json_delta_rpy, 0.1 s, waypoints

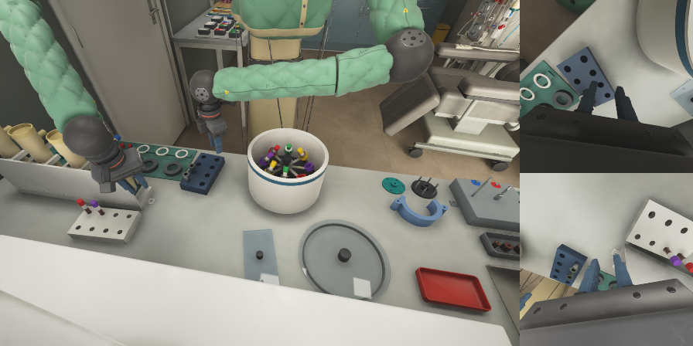R 668 -499 912, -17 10 -98, 38 -91 -15, 26. L 506 -284 912, 0 1 -100, 89 45 0, 32. Base. Camera 1141 -198 1429, -69 7 -72, 9 100 1

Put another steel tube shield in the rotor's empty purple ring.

{"right": {"position": {"x": 7.5, "y": -82.8, "z": -15.0}, "rotation": {"roll": -5.5, "pitch": -0.7, "yaw": -11.6}, "grip": 0.24}, "left": {"position": {"x": -2.1, "y": -59.6, "z": -32.6}, "rotation": {"roll": -0.3, "pitch": 0.4, "yaw": 2.9}}}
